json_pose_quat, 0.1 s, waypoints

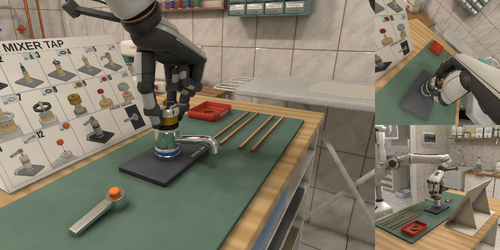R 601 357 119, 0 0 -100, 26 -96 0, 40, tips 21 35 176, 34 96 178, 8 96 178, -15 61 80, -31 60 72. Camera 181 697 296, 68 -65 -35, -69 -72 -2
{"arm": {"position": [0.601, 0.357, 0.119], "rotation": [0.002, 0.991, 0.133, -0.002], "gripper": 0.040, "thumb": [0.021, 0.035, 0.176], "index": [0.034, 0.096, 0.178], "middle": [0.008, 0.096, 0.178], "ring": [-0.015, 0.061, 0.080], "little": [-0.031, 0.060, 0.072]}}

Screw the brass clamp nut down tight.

{"arm": {"position": [0.602, 0.357, 0.120], "rotation": [0.001, 0.991, 0.136, -0.004], "gripper": 0.027, "thumb": [0.022, 0.034, 0.176], "middle": [0.009, 0.096, 0.178], "ring": [-0.015, 0.061, 0.079]}}
